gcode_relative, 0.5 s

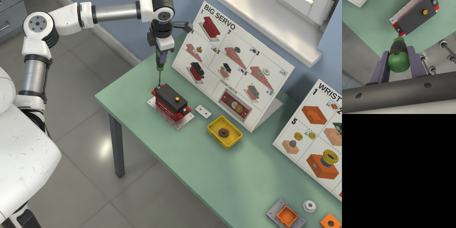R 798 12 260, 1 0 -100, -49 -87 -1, 31. Camera 7 -647 1494, 43 33 -84, 66 -75 5

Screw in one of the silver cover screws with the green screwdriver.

G91 G1 X0.6 Y3.7 Z-1.0 A-0.7 B0.6 C63.8 S21.6
